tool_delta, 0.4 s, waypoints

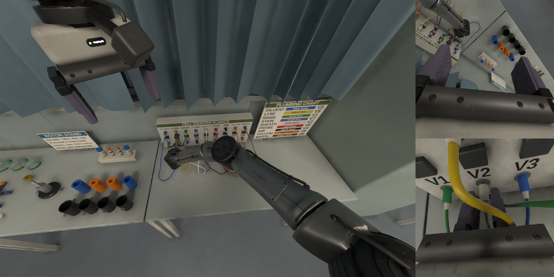R -185 667 544, -8 45 89, 100 0 9, 20. L -144 129 207, 0 100 0, -76 0 -65, 94. Base. Camera 726, 0 74 67, 100 0 0

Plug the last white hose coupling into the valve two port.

R500500500500500500480 L500500500 B500500500
